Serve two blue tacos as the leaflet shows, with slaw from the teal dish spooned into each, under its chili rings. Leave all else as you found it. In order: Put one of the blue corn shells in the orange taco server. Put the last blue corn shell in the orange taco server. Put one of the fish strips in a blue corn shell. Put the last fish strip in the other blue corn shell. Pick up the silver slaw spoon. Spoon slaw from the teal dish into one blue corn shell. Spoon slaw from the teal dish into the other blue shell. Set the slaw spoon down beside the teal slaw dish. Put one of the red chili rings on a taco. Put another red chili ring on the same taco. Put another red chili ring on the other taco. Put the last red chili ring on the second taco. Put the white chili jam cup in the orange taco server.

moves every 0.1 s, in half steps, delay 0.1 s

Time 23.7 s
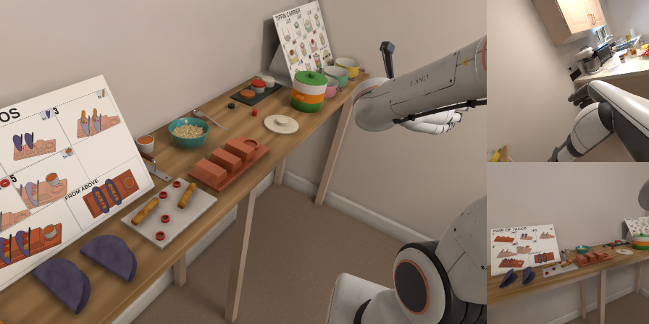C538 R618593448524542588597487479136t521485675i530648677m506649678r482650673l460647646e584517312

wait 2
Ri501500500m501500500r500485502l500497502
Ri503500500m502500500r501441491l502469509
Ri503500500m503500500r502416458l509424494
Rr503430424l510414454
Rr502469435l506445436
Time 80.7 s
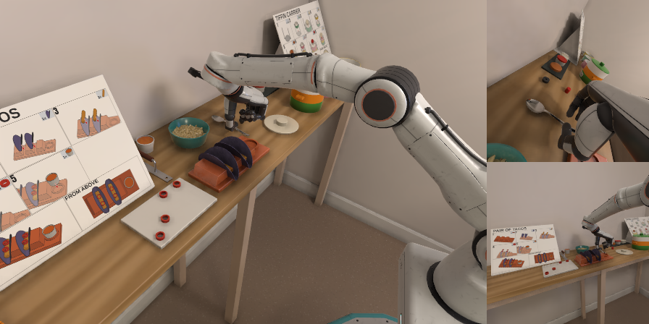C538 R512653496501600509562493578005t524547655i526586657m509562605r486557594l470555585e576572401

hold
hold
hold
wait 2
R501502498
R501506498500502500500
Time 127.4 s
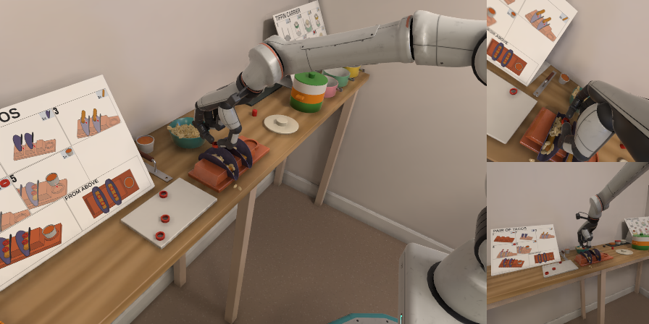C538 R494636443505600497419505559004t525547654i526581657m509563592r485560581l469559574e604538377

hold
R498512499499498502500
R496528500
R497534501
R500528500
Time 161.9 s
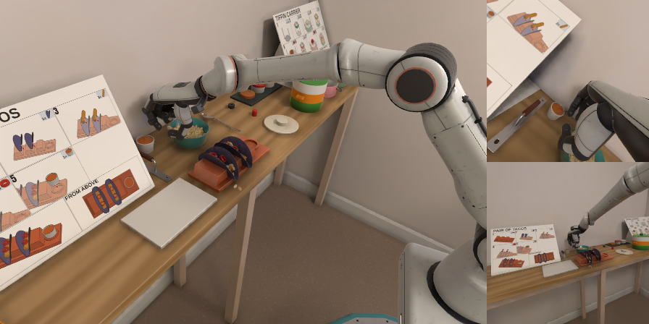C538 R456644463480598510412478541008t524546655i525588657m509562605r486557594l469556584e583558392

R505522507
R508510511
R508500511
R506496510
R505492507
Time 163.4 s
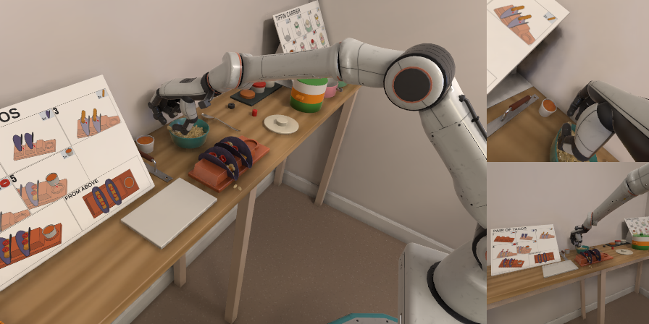C538 R459641470478597510412476541008t524546654i525588657m509562605r486557594l470555585e584559395

hold
hold
R501498498
hold
hold
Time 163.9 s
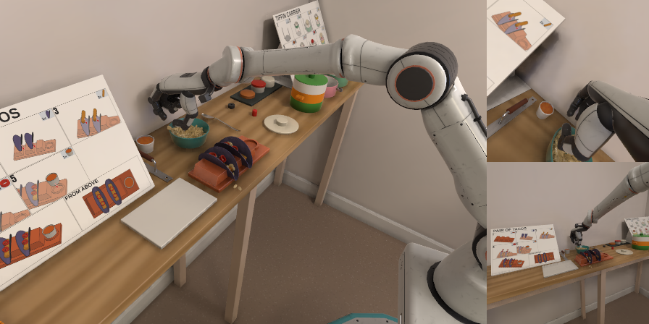C538 R459639470478597510412476541008t524546654i525588657m509562605r486557594l470555585e585558395

hold
hold
hold
hold
hold
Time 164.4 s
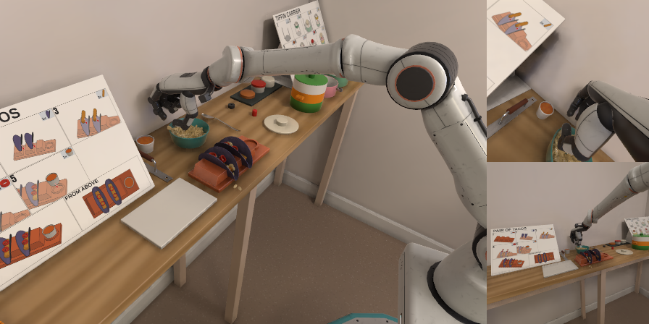C538 R459639470478597510412476541008t524546654i525588657m509562605r486557594l470555585e585558395

hold
hold
hold
R493500496509496496500t500496501i500503500
R482504491517494489500t499491501i499508500
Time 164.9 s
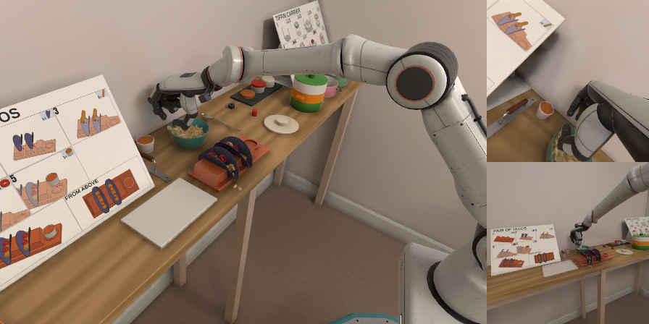C538 R459639470479597511412476541008t524546654i525588657m509562605r486557594l470555585e585558395

R476508485524492485500t499486501i498513500
R474508484526490484500t495484510i497512508
R474508484527488483500t494489510
R474506484527490483500t496495508i499505507
R474508484527490483500t499499502i499504504
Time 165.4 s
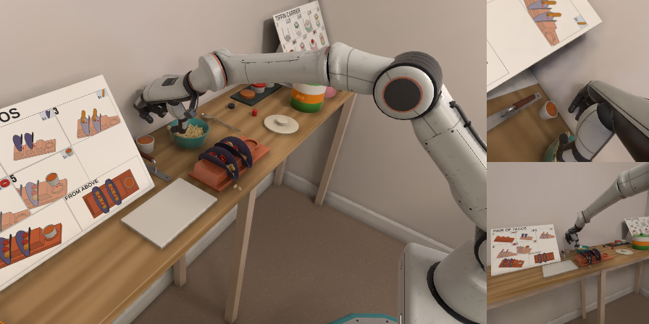C538 R453641468491595531406482528035t519527664i522604664m509562605r486557594l470555585e579562392

R473508486526490484500
R475510487526490484500
R476510485527488483500t502499500
R476508485529488484500
R476508485526490484500
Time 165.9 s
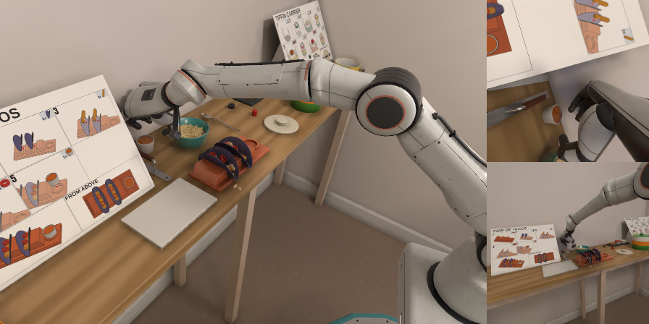C538 R446644466502585553401493515037t520526665i521607667m509562605r486557594l470555585e571569388

R482506491520492488500
R488506494515494492500
hold
R499500497503500499500
hold
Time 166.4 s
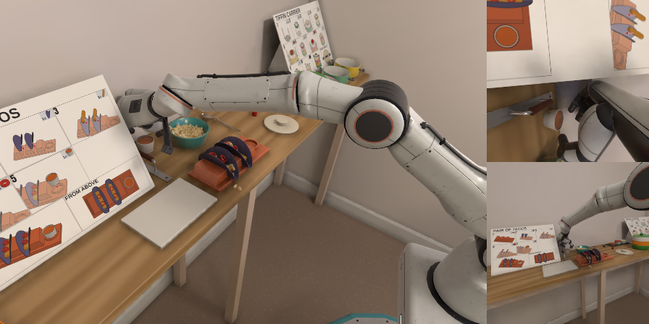C538 R443645465506577564400500510037t521526665i521607667m509562605r486557594l470555585e566574385

hold
hold
hold
hold
R503500499
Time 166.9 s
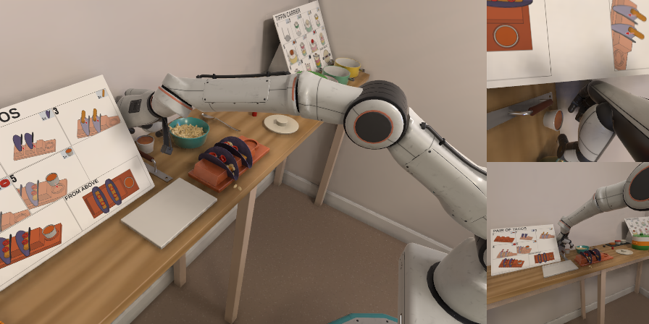C538 R442645465506576564400500510037t521526665i521607667m509562605r486557594l470555585e566574385

R503516499i500501499
R503534499t501502496i501498495
R503540499t502508489i502492489
R503530499t503512490i503488491
R503516499t502509495i501495498
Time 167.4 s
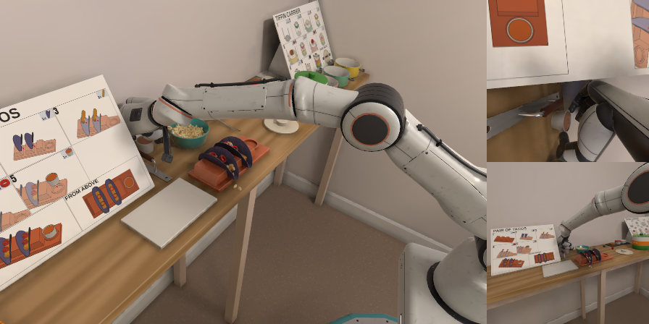C538 R442652465506576564400500510027t523533656i523600658m509562605r486557594l470555585e565576386

R503508499t499498504i499501503m500500499r500500499l500501499
Rt499499505i500498502m500500495r500500496l500500497
Rt499501503i500495500l501500496
Rt501505498i501495497m500500495r500500496l501501496
Rm500500496r500500496l501501496
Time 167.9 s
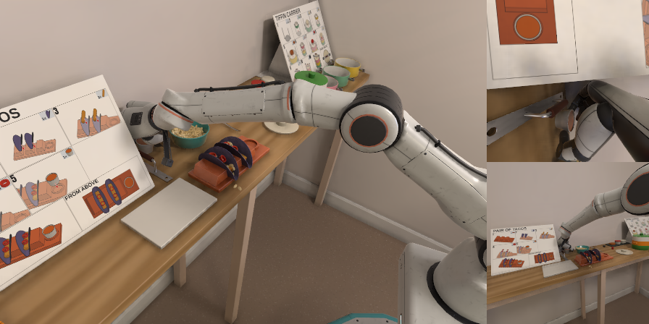C538 R442654465506576564400500510027t522532661i523599660m509562601r486557590l470555582e565576386

Rm500500496r500500496l501501496
Rt500503498m500500496r500501496
Ri501497498m500500496r500501496l500501497
R503490499m500500496r499501496l500501497
R504476500t500503498m500500496r499501496l500501497
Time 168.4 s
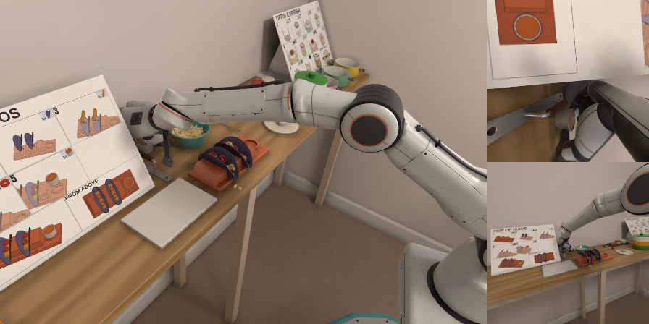C538 R443654465506576564400500510026t523534658i524599658m509562594r486558584l470557576e565576386

R517460502500502500500t501506495i501494497m500501496l500501497
R541446503500508500500r500502498l500501498
R563436504500514500500m500501498r500502498
R574432505500516500500l500501499
R582436507498518499500t500505499r499502499
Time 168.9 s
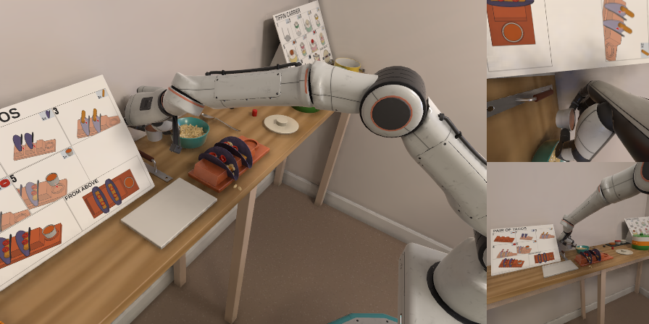C538 R452641465510576564401499516025t524534654i524598657m509564589r486560580l469559573e571566384

R587444510498520499500
R589454511499522497500
R593460513499524497500
R595470513499526497500
R599480514499528497500
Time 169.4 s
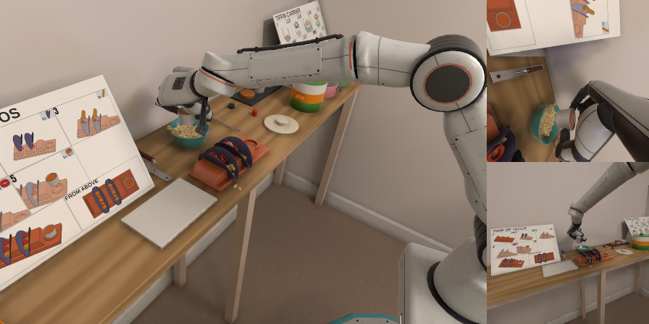C538 R476628468521577561406498534025t524534655i524598657m509564589r485561580l469560572e585550380

R601492514499528497500
R599504514499528497500
R599518514499528497500
R593532513499528497500
R586548513500528496500
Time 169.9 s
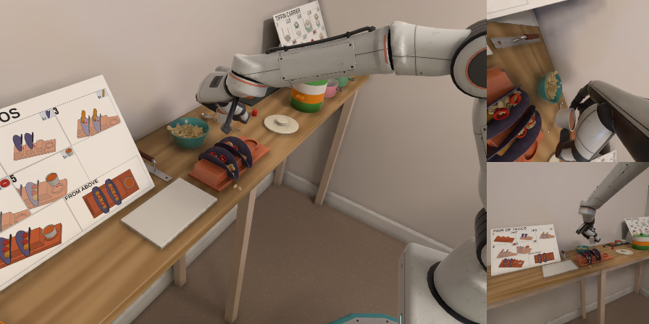C538 R504629471534577554417498556025t524534655i524598657m509564589r485561580l469560572e597542377

R577564513500526496500
R561566512499522497500
R543552509501516498500
R525534504501508498500
R511516501
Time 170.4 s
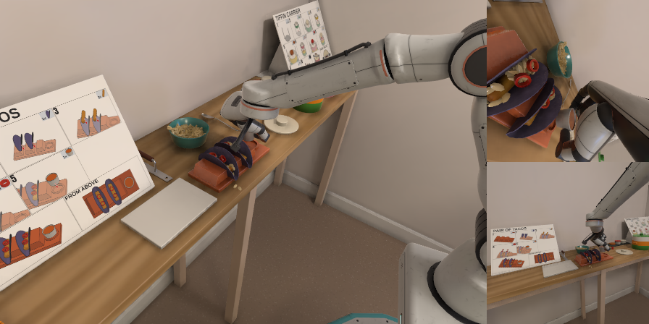C538 R520644474545577546429499571025t524534655i524598657m509564589r485561580l469560572e597542378

R504502500
R503498499500502500500
hold
hold
hold
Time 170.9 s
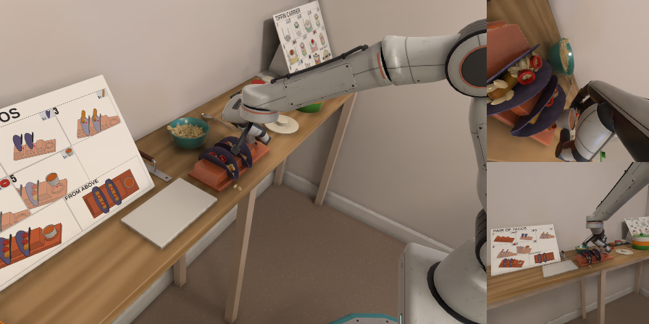C538 R521645474546577545430499571025t524534655i524598657m509564589r485561580l469560572e597543379

hold
hold
hold
Ri501494497
hold
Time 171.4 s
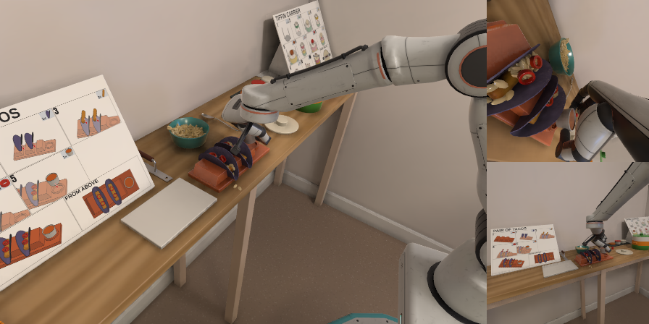C538 R521645474546577545430499571025t524534655i524598657m509564589r485561580l469560572e597543379

hold
hold
hold
hold
hold
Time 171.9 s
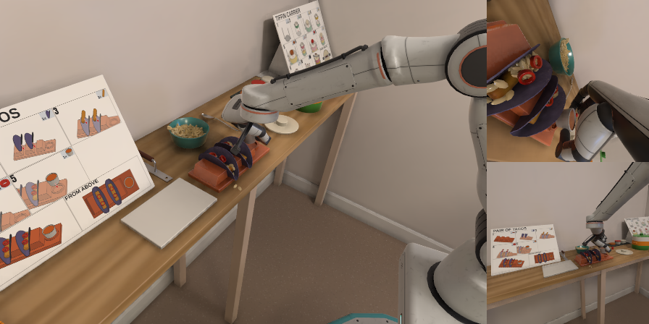C538 R521645474546577545430499571025t524534655i524598656m509564589r485561580l469560572e597543379

hold
hold
hold
hold
hold
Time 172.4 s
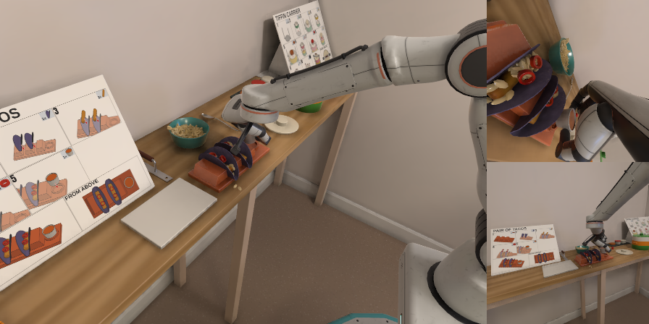C538 R521645474546577545430499571025t524534655i524598656m509564589r485561580l469560572e597543379

hold
hold
hold
hold
R503502499
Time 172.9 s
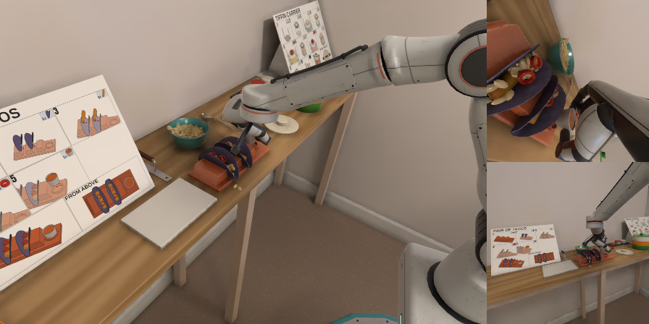C538 R521645474546577545430499571025t524534655i524598656m509564589r485561580l469560572e597543379

R504506500
R506508501
R505508503
R504508502
R503508499
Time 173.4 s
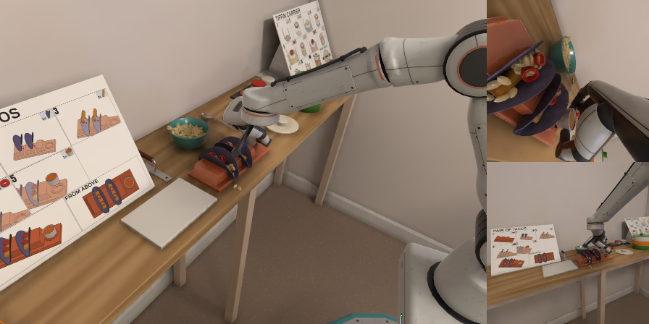C538 R522647474546577545430499571025t524534655i524598656m509564589r485561580l469560572e596543379

R503508499
R503508499
R503508499
R501508498
R501496498
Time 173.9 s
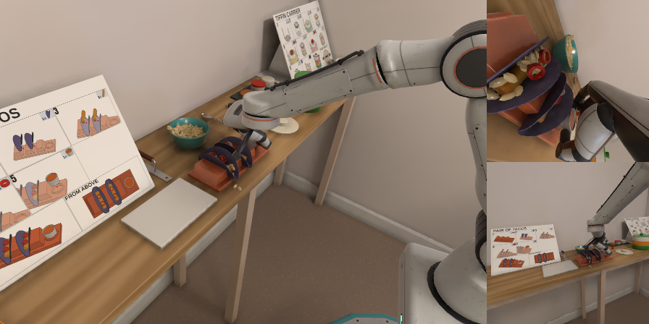C538 R522650474546577545430499571025t523534655i524598656m509564589r485561580l469560572e595544380

R501494498
hold
hold
hold
hold
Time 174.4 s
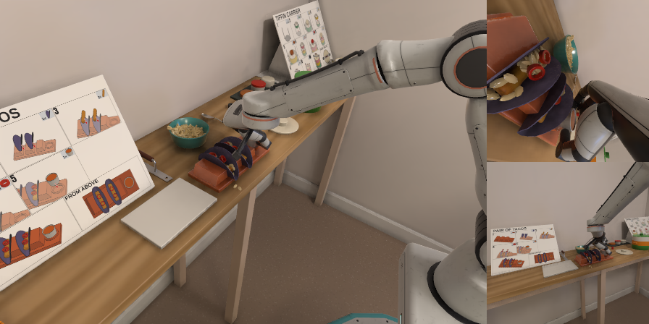C538 R522650474546577545430499571025t523534655i524597656m509564589r485561580l469560572e596544380

hold
hold
hold
hold
hold
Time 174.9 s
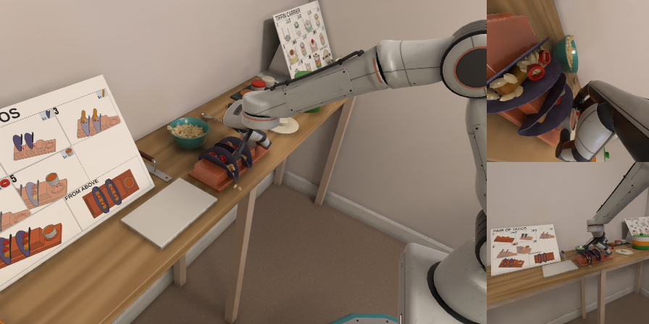C538 R522650474546577545430499571025t523534655i524597656m509564589r485561580l469560572e596544380

R502496501
R504494502
R504494505
R505498503
R504502502
R502504501
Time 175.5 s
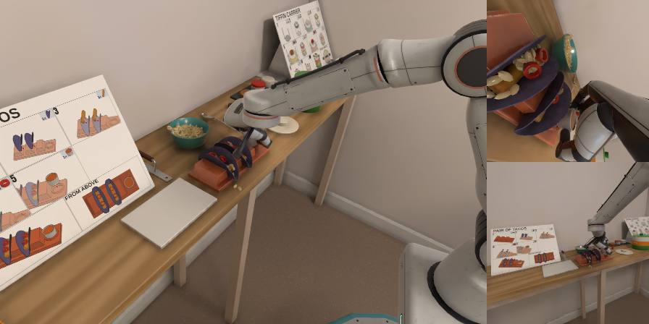C538 R522649475546577545430499571025t523534655i524597656m509564589r485561580l469560572e596544380

R501506498
R501506498
R503506499
R503506499
R503506499
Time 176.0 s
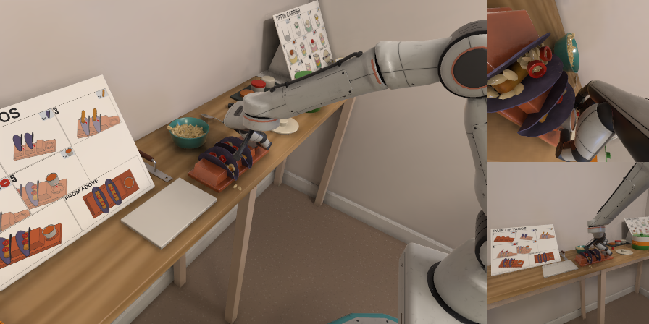C538 R522651475546577545430499571025t523534655i524597656m509564589r485561580l469560572e595544381

R501508498
R501498498
hold
hold
hold
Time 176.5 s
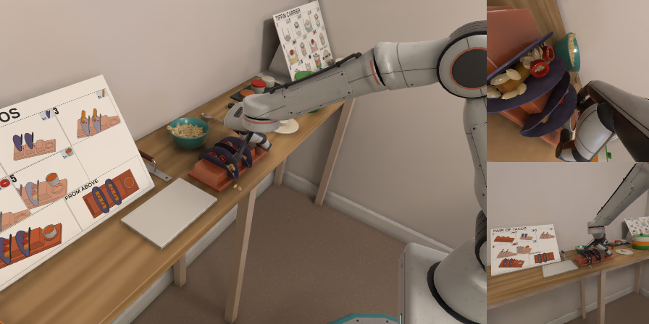C538 R522652475546577545430499571025t523534655i524597655m509564589r485561580l469560572e595544381

hold
hold
hold
hold
hold
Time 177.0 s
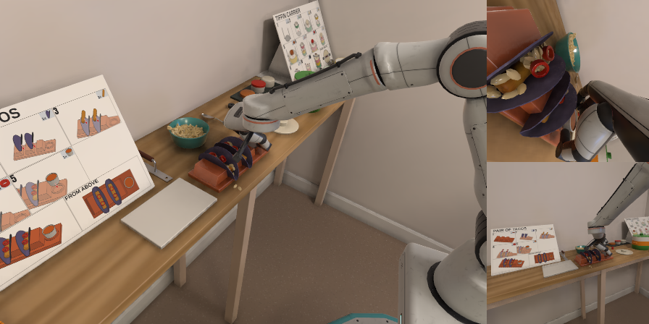C538 R522652475546577545430499571025t523534655i524597655m509564589r485561580l469560572e595544381

hold
hold
Rt500504500
Rt500502500i500498500
Rt500500499i500501500
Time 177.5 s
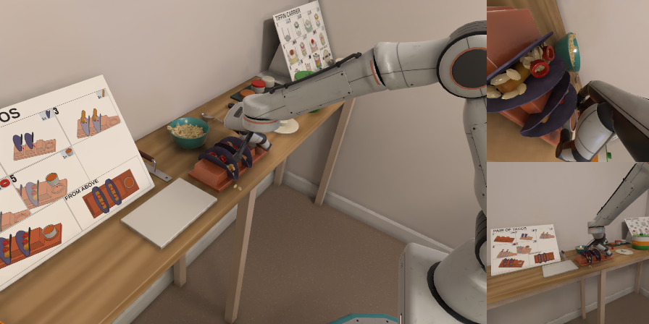C538 R522652475546577545430499571025t523534655i524597655m509564589r485561580l469560572e595544381

R503496499t500499499
Rt500498500i500502500
Rt500498501i500502501
Rt499496504i499504505
Ri499503504
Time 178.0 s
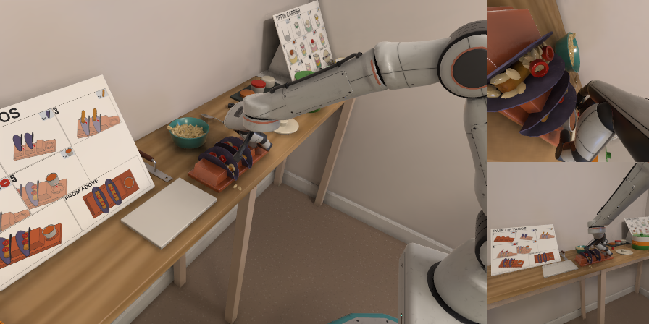C538 R523652475546577545430499571029t523532655i524600656m509564589r485561580l469560572e595544381

Rt499498503m500499507r500500504l500499502
Rm500497510r500499506l501497507
Rt500501501i499501501m500498511r501495507l500498505
Rm500500508r501497508l501498507
Rm500501506r500500505l501499506
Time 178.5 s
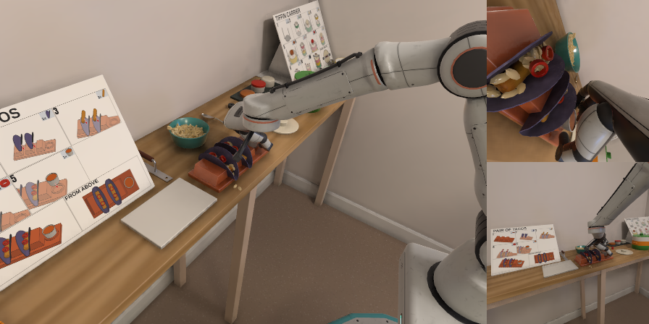C538 R523652475546577545430499571032t522529659i523603660m509561599r486559586l469557578e595544381

Rr499501505
R501496498t499497506i499504507m500500502
R501490498t499494512i499503510r500499502l501500502
R503476499t499496510i500502508r500499502
R503458499t500495506i500503505
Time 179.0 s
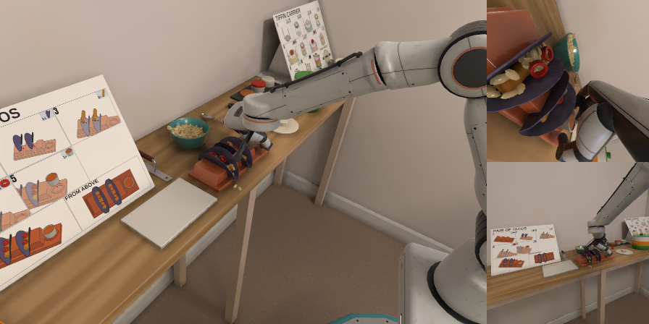C538 R522651475546577545430499571037t521526666i521607668m509562605r486558593l470556584e595544380

R509444496t499500501i500503503
R524436485t500496504i500504506
R537432477t500489505i501508505
R544428471t495485504i500514504
R544434471t498488501i500513501
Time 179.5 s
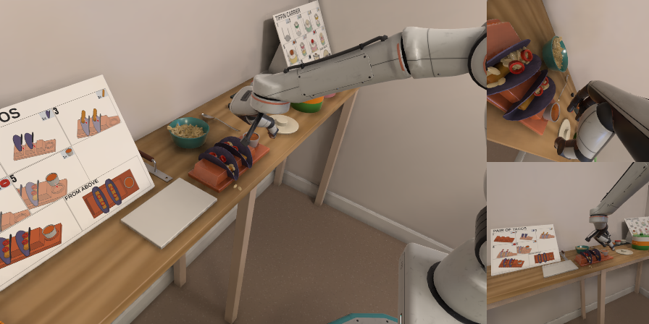C538 R527636472545577546430499571048t521519675i521614677m509562605r486557594l470556585e604538375

R537446477t502493500
R527462483t504497500
R514480491
hold
hold
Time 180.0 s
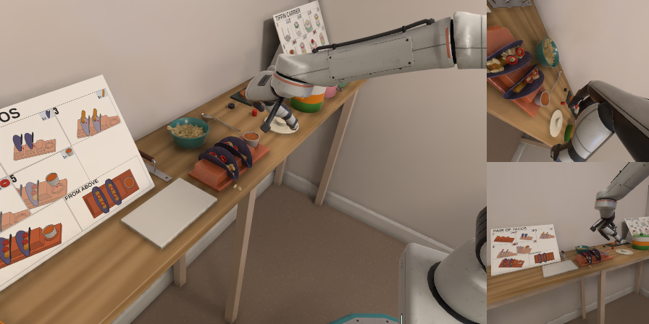C538 R535624467545577546430499571067t521506676i521627678m509562605r486557594l470556585e615533368

R503500499
hold
hold
hold
hold
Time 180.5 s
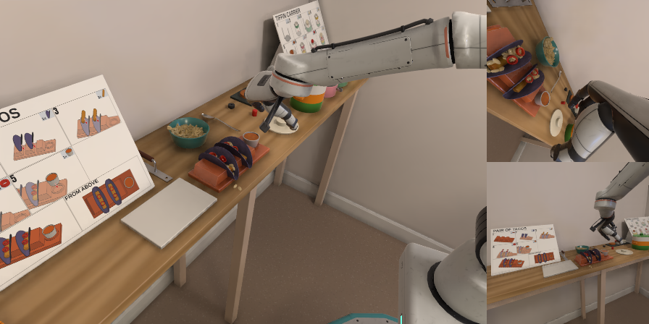C538 R535624467546577545430499571067t521506676i521627678m509562605r486557594l470556585e615533369

hold
hold
hold
hold
hold
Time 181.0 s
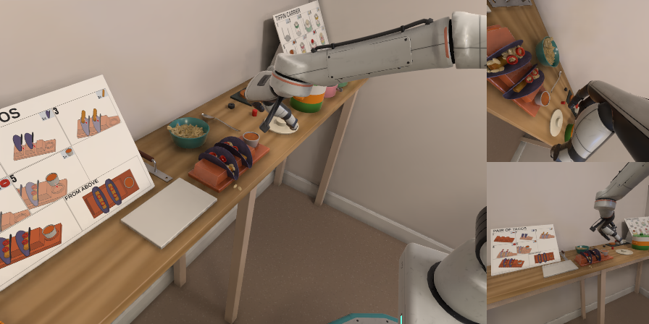C538 R535624467546577545430499571067t521506676i521627678m509562605r486557594l470556585e615533369

hold
hold
hold
hold
hold
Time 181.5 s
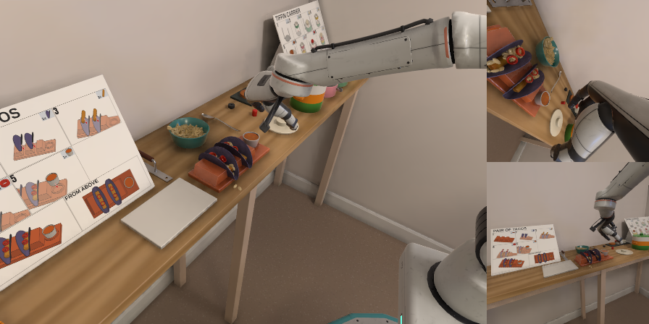C538 R535624467546577545430499571067t521506676i521627678m509562605r486557594l470556585e615533369

hold
hold
hold
hold
hold
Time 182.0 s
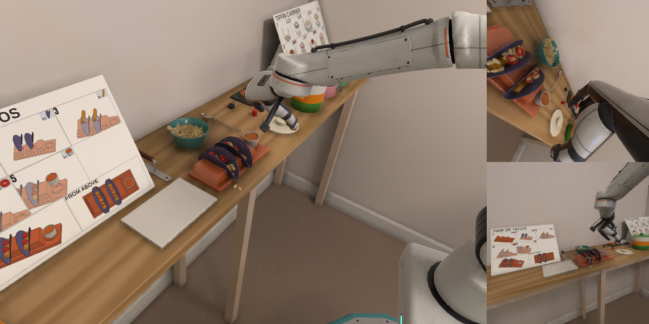C538 R535624467546577545430499571067t521506676i521627678m509562605r486557594l470556585e615533369

hold
hold
hold
hold
hold
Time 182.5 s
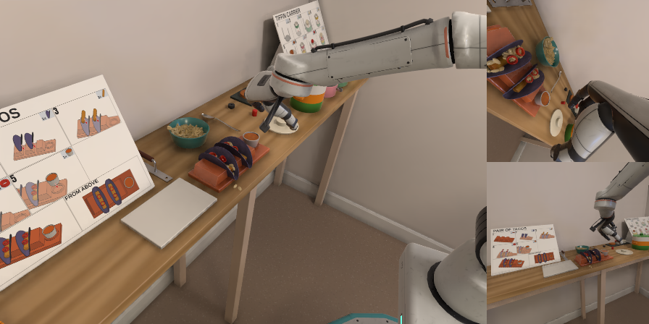C538 R535624467546577545430499571067t521506676i521627678m509562605r486557594l470556585e615533369

hold
hold
hold
hold
hold
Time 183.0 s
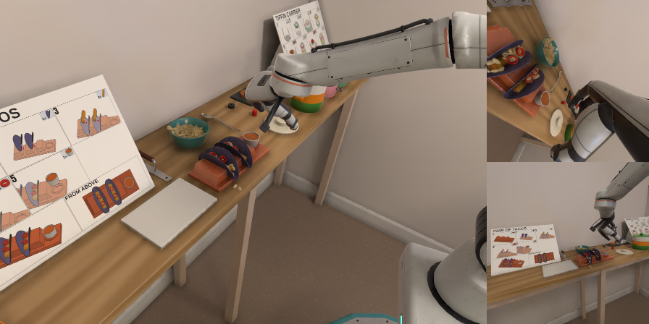C538 R535624467546577545430499571067t521506676i521627678m509562605r486557594l470556585e615533369

hold
hold
hold
hold
hold
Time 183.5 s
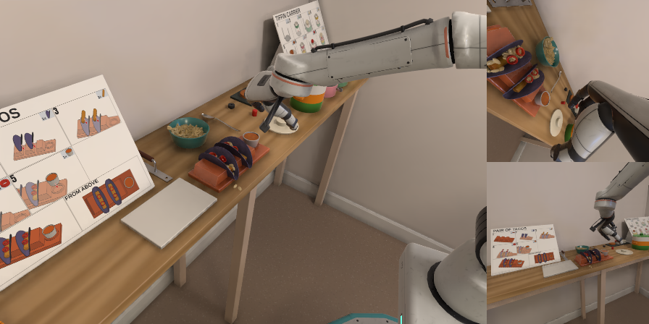C538 R535624467546577545430499571067t521506676i521627678m509562605r486557594l470556585e615533369

hold
hold
hold
hold
hold
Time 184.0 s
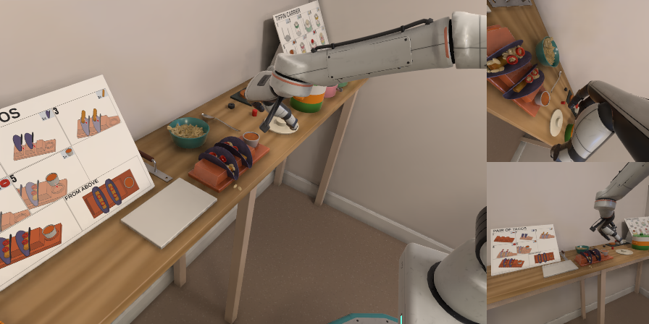C538 R535624467546577545430499571067t521506676i521627678m509562605r486557594l470556585e615533369

hold
hold
hold
hold
hold
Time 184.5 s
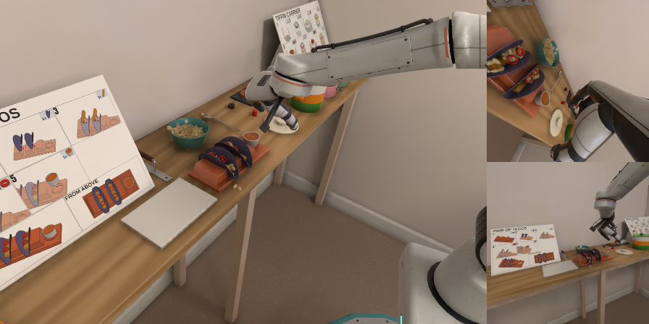C538 R535624467546577545430499571067t521506676i521627678m509562605r486557594l470556585e615533369

hold
hold
hold
hold
hold
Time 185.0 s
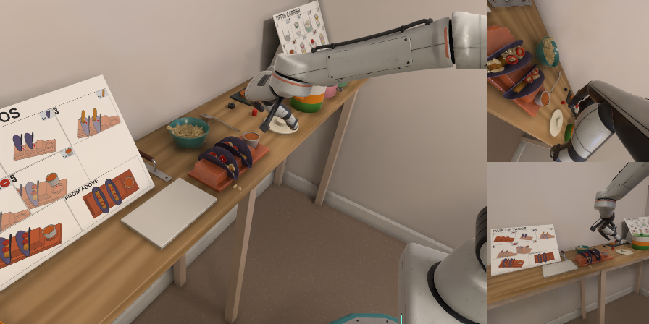C538 R535624467546577545430499571067t521506676i521627678m509562605r486557594l470556585e615533369

hold
hold
hold
hold
hold
